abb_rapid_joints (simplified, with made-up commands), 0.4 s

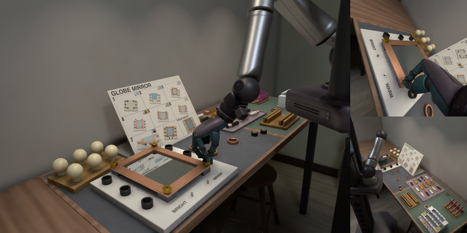R joints -67 50 33 113 60 -35 -57, 56 496 74, 1 1 -100, 31 95 2, 0, tips 9 40 124, 22 40 122, 6 51 123, -10 42 57, -22 41 52. Torso joints 732. Base. Camera -599 739 436, 93 -22 -31, -24 -97 -6
MoveAbsJ [-67.0,49.6,32.7,112.7,59.6,-35.4,-56.6], v10, fine, tool0;
g_MoveTo 0.0;
Set_thumb [9.2,39.7,124.0];
Set_index [21.9,40.2,121.9];
Set_middle [5.6,50.9,123.1];
Set_ring [-9.8,42.4,56.9];
Set_little [-21.9,41.4,52.0];
Set_torso [731.7];
Set_base [0.0,0.0,0.0];

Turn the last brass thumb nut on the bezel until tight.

MoveAbsJ [-66.6,47.7,33.2,113.8,62.3,-34.8,-57.5], v20, fine, tool0;
Set_thumb [17.3,62.5,115.3];
Set_index [20.7,37.9,120.7];
Set_middle [5.1,41.5,120.2];
Set_ring [-9.8,42.8,57.3];
Set_little [-21.6,41.4,52.0];
Set_base [0.0,-0.1,0.0];
